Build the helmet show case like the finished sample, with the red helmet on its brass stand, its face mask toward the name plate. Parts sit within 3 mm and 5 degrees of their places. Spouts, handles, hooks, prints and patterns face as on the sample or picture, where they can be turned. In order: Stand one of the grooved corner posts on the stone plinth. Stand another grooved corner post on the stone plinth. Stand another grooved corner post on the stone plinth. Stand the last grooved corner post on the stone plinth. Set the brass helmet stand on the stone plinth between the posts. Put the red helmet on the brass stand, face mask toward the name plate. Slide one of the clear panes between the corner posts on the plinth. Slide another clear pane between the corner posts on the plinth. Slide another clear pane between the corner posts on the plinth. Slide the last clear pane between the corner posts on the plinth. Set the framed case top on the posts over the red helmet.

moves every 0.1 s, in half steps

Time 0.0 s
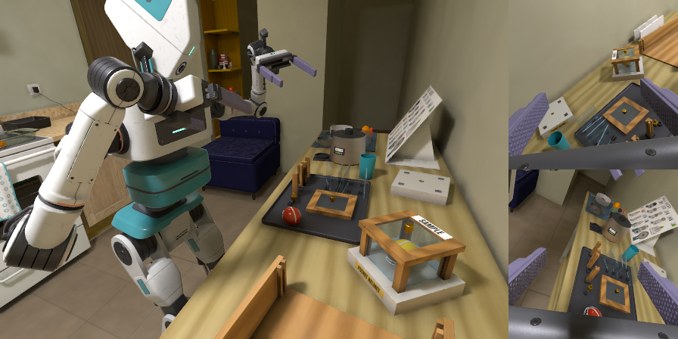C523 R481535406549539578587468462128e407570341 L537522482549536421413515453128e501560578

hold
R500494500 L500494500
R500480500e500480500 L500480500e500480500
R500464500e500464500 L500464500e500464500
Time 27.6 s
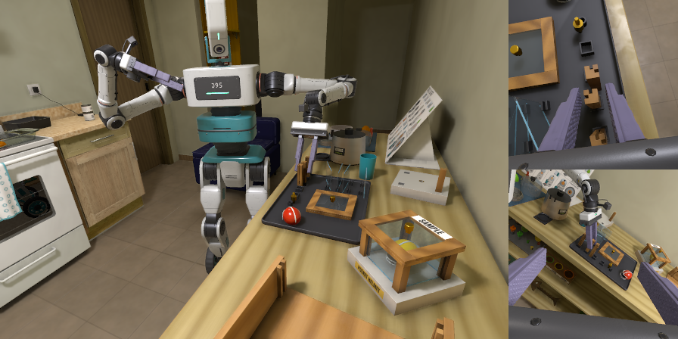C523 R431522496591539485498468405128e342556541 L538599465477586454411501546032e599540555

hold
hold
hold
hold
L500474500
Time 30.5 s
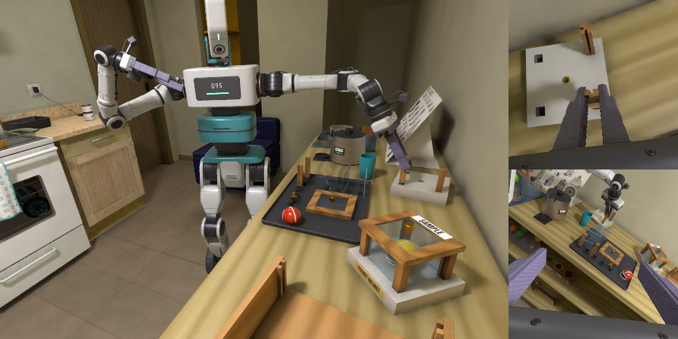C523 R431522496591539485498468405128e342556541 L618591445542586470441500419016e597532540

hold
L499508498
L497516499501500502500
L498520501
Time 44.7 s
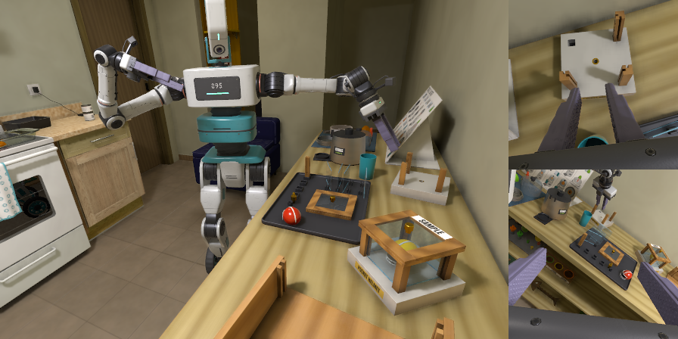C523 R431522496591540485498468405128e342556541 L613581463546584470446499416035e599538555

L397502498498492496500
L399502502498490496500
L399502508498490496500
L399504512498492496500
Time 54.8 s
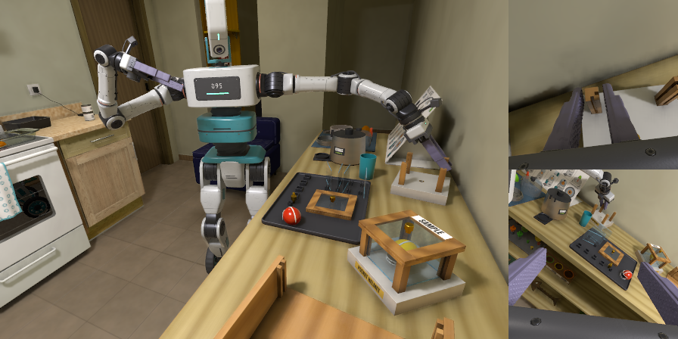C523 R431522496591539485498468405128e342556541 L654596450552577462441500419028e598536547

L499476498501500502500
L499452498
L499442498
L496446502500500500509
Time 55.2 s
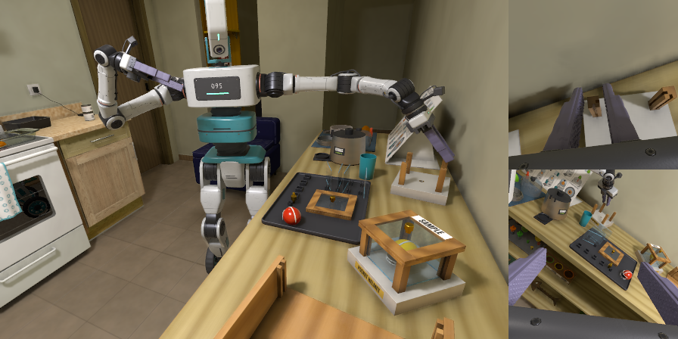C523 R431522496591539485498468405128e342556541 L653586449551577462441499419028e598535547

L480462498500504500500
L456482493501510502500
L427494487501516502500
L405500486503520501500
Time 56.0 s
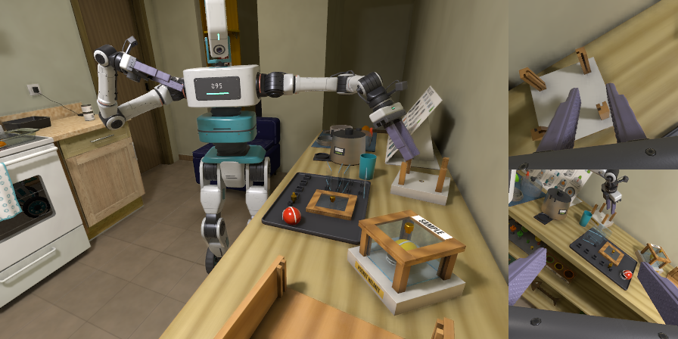C523 R431522496591540485498468405128e342556541 L617582444539579453422500437037e599536550

L389508484502522504500
L389506484502522504500
L390506486503524503500
L392508485505524502500
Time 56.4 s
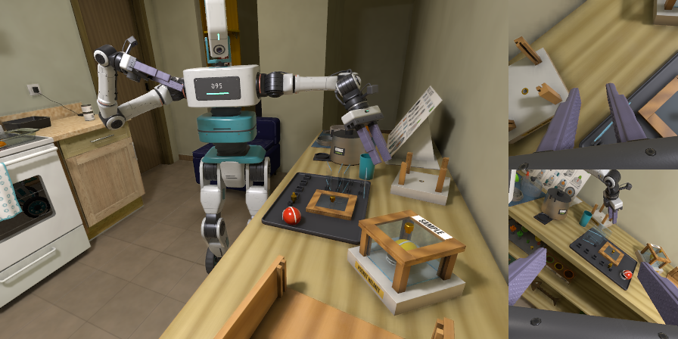C523 R431522496591539485498468405128e342556541 L593584441529581448413500452037e598535547

L392508485503522503500
L392508485503522503500
Re500502500 L390510486503524503500e487474458
L390510486503524503500
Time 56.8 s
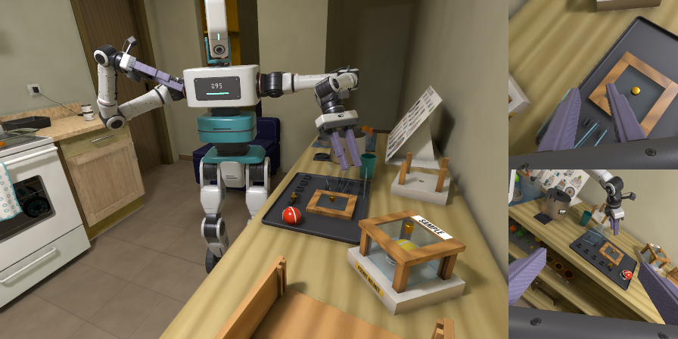C523 R431522496591539485498468405128e342556541 L568586437519582446405500467037e596531538

L392508485503522501500
L392516487504522500500
L392518485503524501500
L392522487503524503500
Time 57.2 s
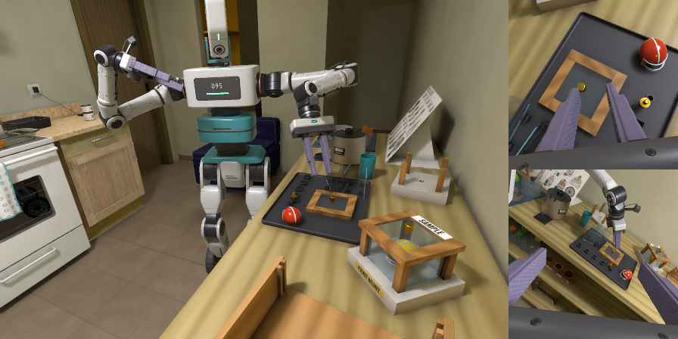C523 R431522496591540485498468405128e342556541 L544589434509584446401501484037e590525526

L398528489503522503500e464480446
L408532489503518501500e460480445
L436534492502514499500
L465532495501508502500
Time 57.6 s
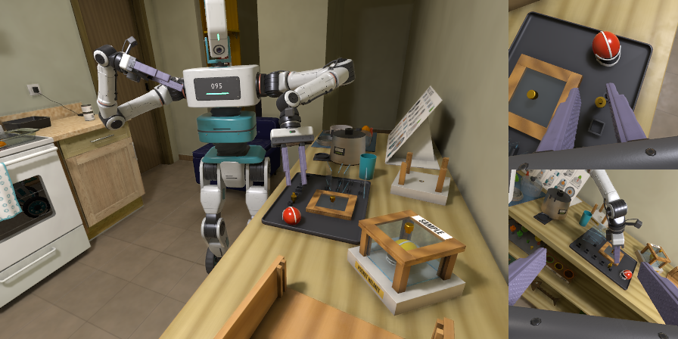C523 R431522496591539485498468405128e342556541 L527596432503585447400501496037e582522515

L487520499
hold
L500500500
hold
L500502500
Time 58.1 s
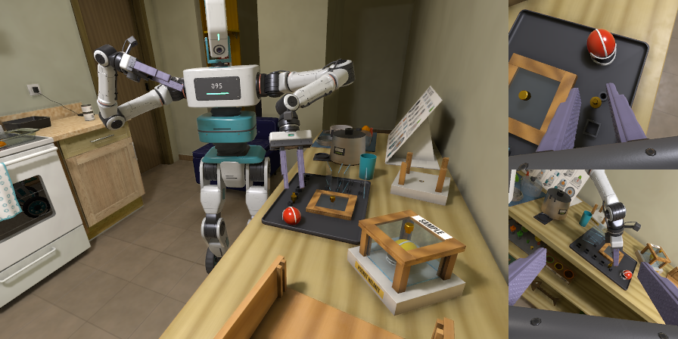C523 R431522496591539485498468405128e342556541 L526598432501585447400500497037e582523514

L500518500
L500536500499502498500
L500540500
L500532500500500500500
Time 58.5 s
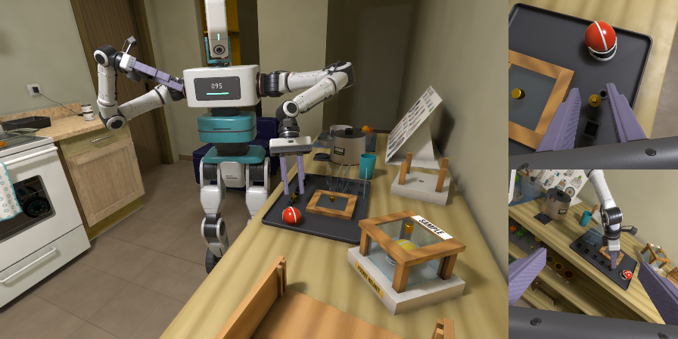C523 R431522496591539485498468405128e342556541 L526604432502585447400500498037e581525513

L500518500
hold
hold
L500498500500500500464
hold
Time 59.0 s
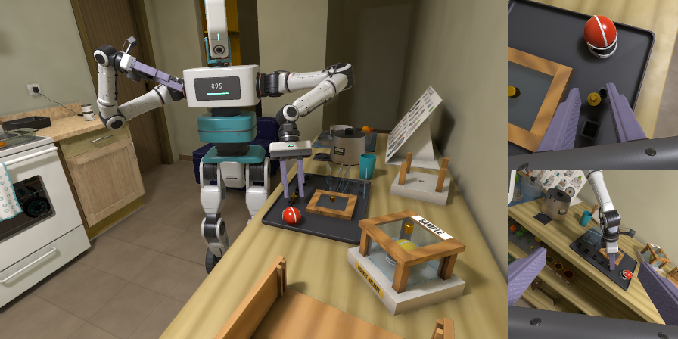C523 R431522496591539485498468405128e342556541 L526606432502585447400500497037e581526512

hold
hold
hold
hold
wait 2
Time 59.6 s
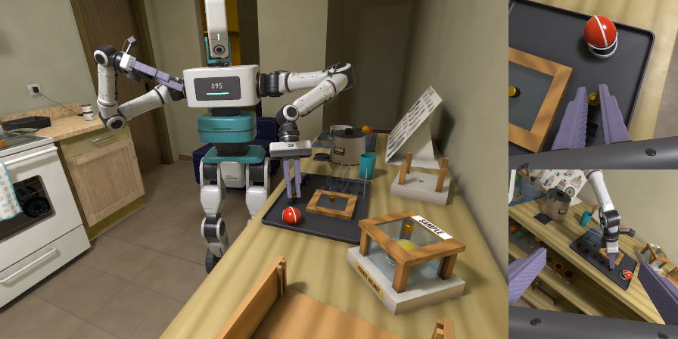C523 R431522496591539485498468405128e342556541 L526606432501585447400500497017e581525512

L500480500
L503462501
L514462503500498500500
L530470505500494500500
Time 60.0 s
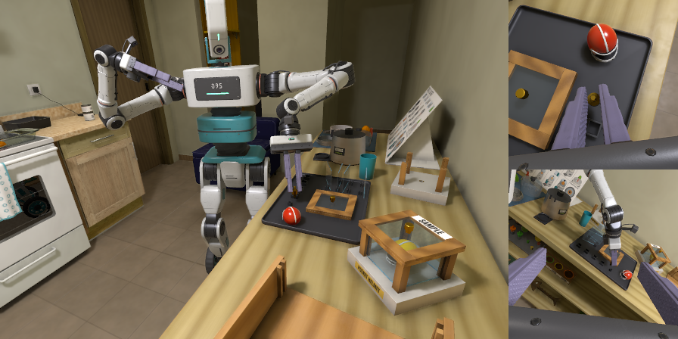C523 R431522496591539485498468405128e342556541 L527600432502585447400500497017e582524514

L560472507500488500500
L585472510500482500500e533502547
L596472511500480500500e533502551
L601472512500480500500
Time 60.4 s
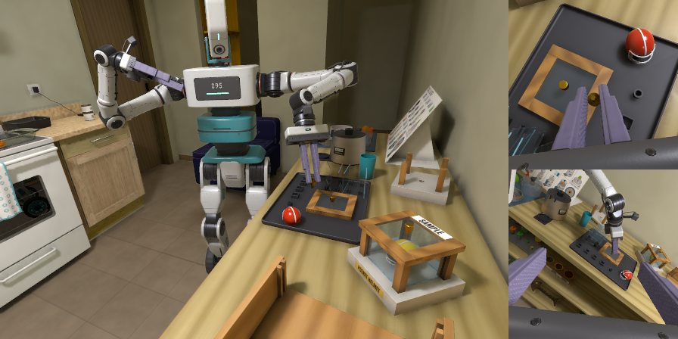C523 R431522496591539485498468405128e342556541 L544594434508585447401500485017e589525524

L603474513502480499500
L604474515501480497500
L603474513499478498500
L603474513500478500500
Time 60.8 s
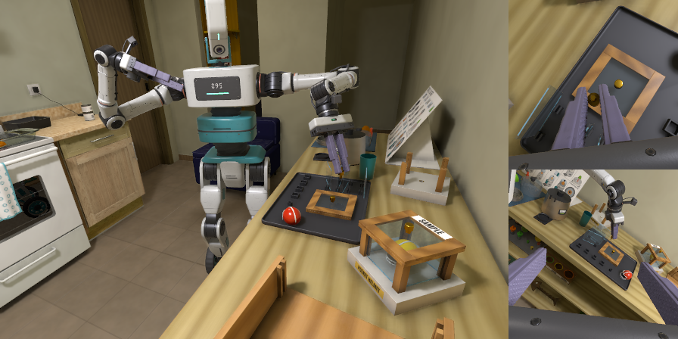C523 R431522496591539485498468405128e342556541 L567588437516585449405500470017e595529536

L603476513500480500500
L604476515499480498500
L604476515499478498500
L603476513500478500500
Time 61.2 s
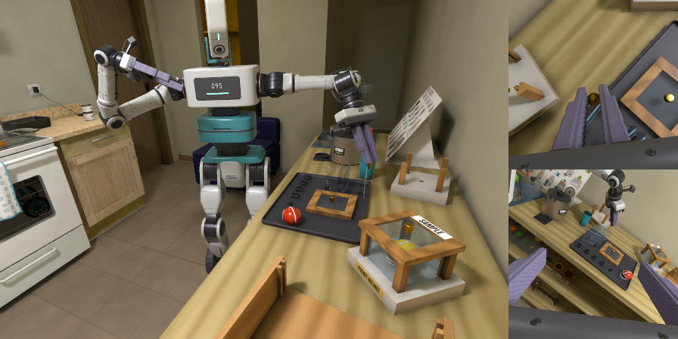C523 R431522496591539485498468405128e342556541 L590583441523585452410500455017e598533544

L603476513502480499500
L603478513499480498500
L604486515499478498500
L604498515499478498500
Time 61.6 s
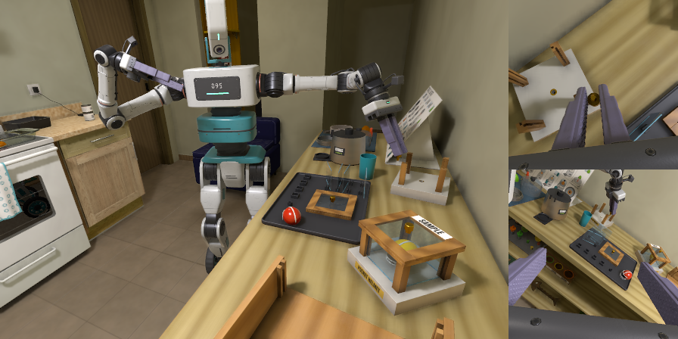C523 R431522496591539485498468405128e342556541 L613579444530585457419500442017e598534547

L599518513499480498500
L590540512499482498500
L567564511499486498500
L544578507499492498500
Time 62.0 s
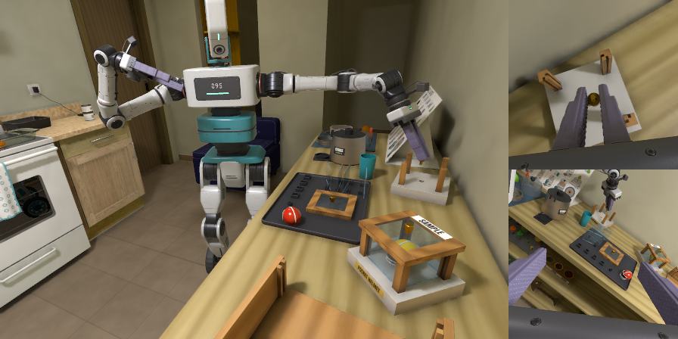C523 R431522496591539485498468405128e342556541 L632587446536585461427500432017e598535547

L521568504500496500500
L505548502
L500524500
hold
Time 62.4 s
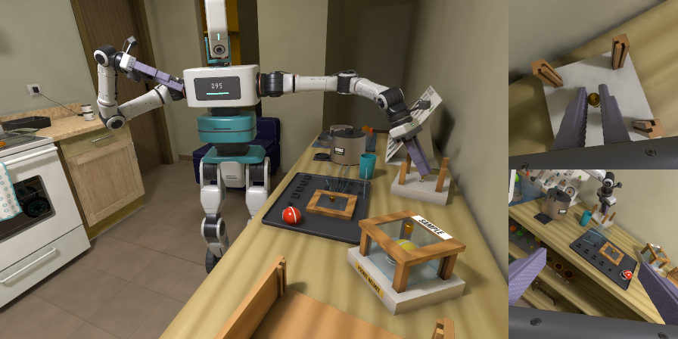C523 R431522496591539485498468405128e342556541 L635598447537585462428500430017e598535547

hold
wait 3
L498500501
hold
hold
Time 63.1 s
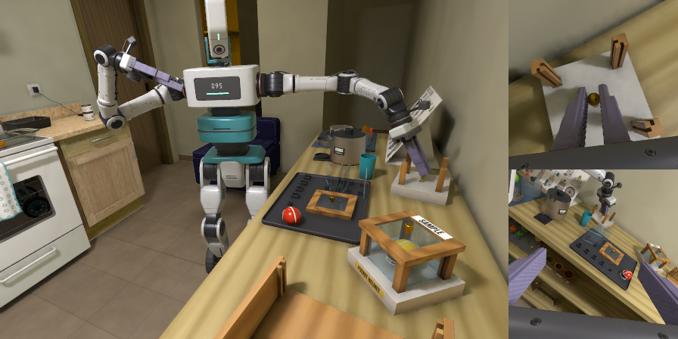C523 R431522496591539485498468405128e342556541 L635598447537585462428500430017e598535547

hold
L500510500
L500522500
L500526500
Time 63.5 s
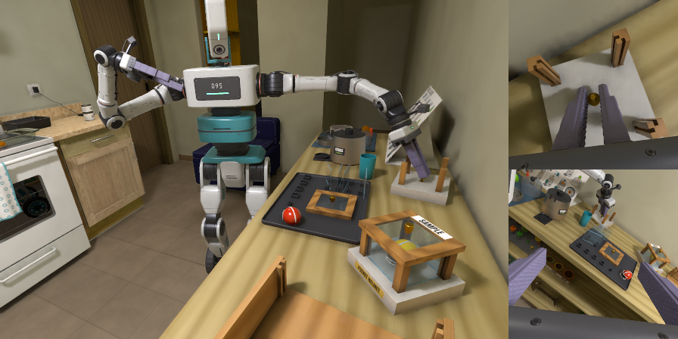C523 R431522496591539485498468405128e342556541 L635601447537585462428500430017e598535546

L498522501
L498514501
L500504500
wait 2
L500502500500500500511
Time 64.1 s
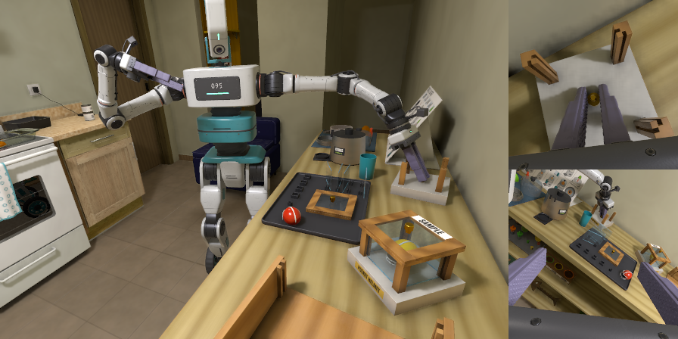C523 R431522496591539485498468405128e342556541 L635603447537585462428500430017e598535546

hold
hold
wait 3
L500498500
hold
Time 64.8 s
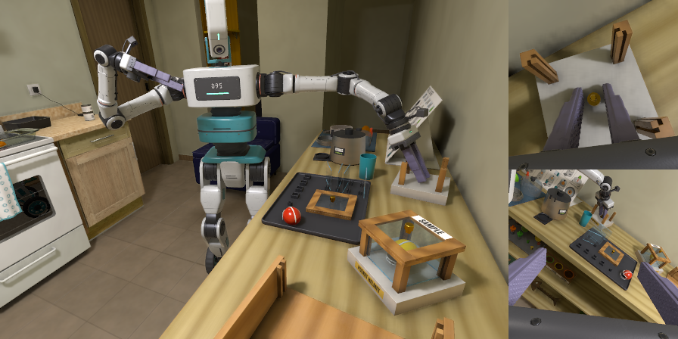C523 R431522496591539485498468405128e342556541 L635604447537585462428500430028e598535546

hold
hold
L500474500
L497444499500500500529
L482420493500502500500
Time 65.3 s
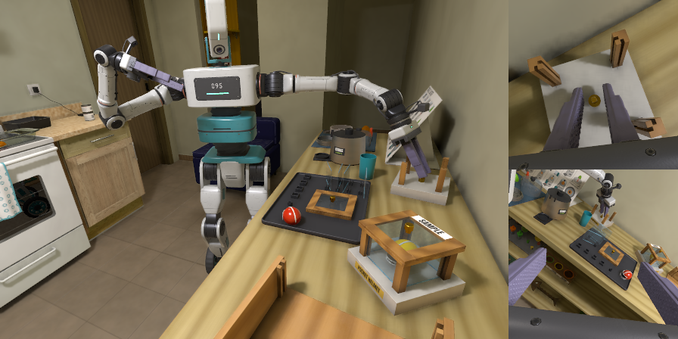C523 R431522496591539485498468405128e342556541 L635597447537585462428500430028e598535547

L461412486500504500500
L430426473499508498500
L403448465499512498500
L387470459500516500500
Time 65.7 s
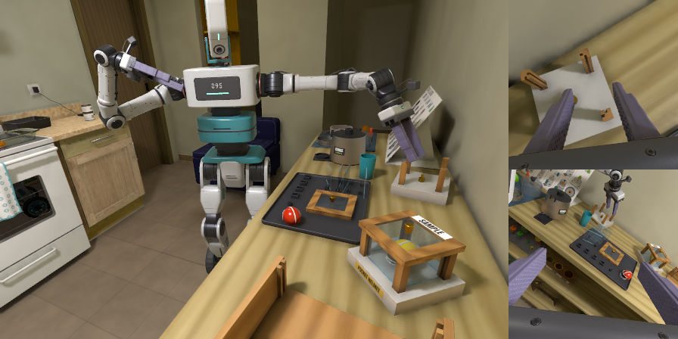C523 R431522496591539485498468405128e342556541 L620582442535584459424500435057e598533544

L379486456500516500500
L377502456500516500500
L377510456500516500500e480478452
L379516456500516500500
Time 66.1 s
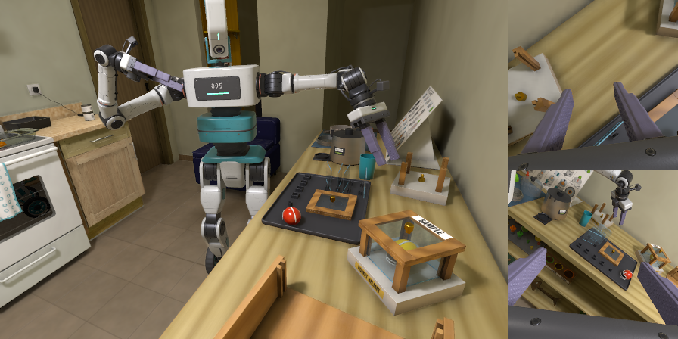C523 R431522496591540485498468405128e342556541 L593581432530584455417500445057e594529534

L380516457498516501500
L381524459498516501500
L380524457500516500500
L380524457500518500500
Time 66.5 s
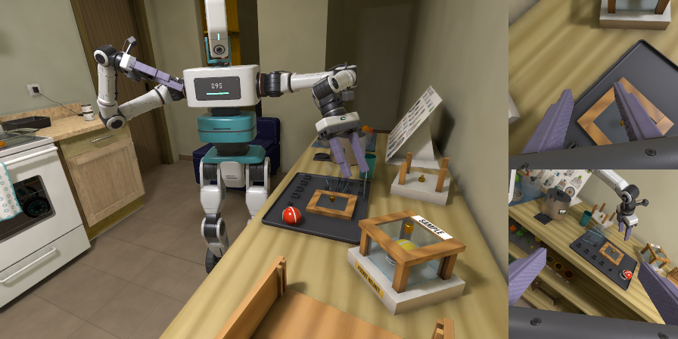C523 R431522496591540485498468405128e342556541 L567585423525584451411501455057e587526521

L380524457498518501500e452488438
L380524457498516501500
L381524459498516501500
L386528461498516501500
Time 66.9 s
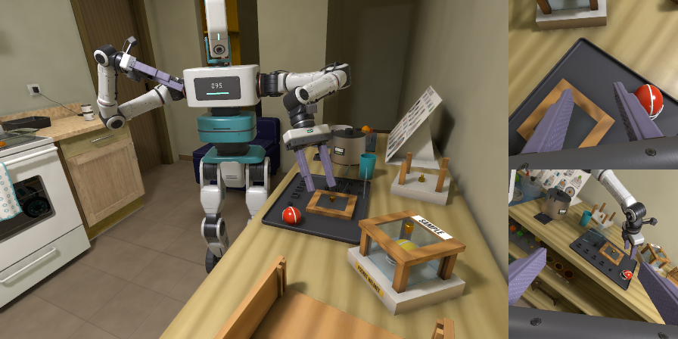C523 R431522496591540485498468405128e342556541 L540591413519583448406500466057e575525506

L397526463498514501500
L424522474500510500500
L452518484500506500500e467498479
L477510492498504501500e485498491
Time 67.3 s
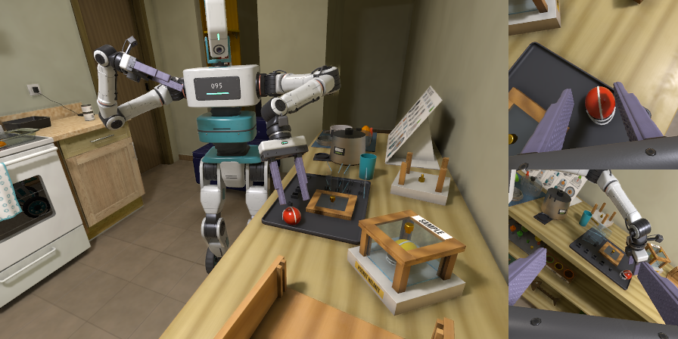C523 R431522496591540485498468405128e342556541 L522596407515583447404501474057e563526497

hold
L500500500
hold
L500504500
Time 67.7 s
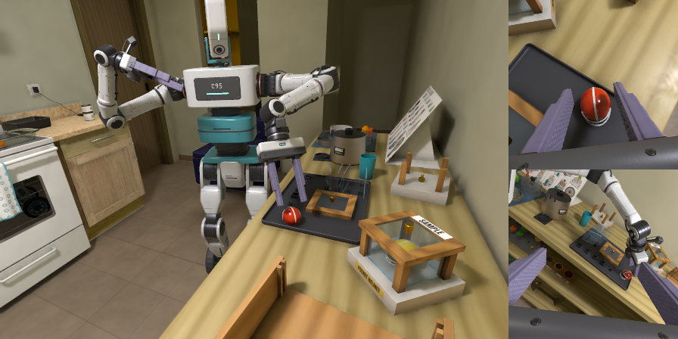C523 R431522496591539485498468405128e342556541 L521596407514583446403500475057e563526497

L502524499
L502544499500502500500
L502546499
L500538500
